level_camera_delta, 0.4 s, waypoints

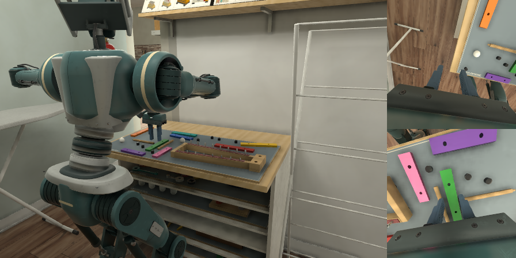R -193 404 1215, 0 100 0, -88 0 47, 35. L -482 299 1305, 0 100 1, 89 0 -46, 40. Base. Camera 460, -1 29 96, 100 2 0

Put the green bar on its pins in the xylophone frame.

R499525500501501499500 B500500500
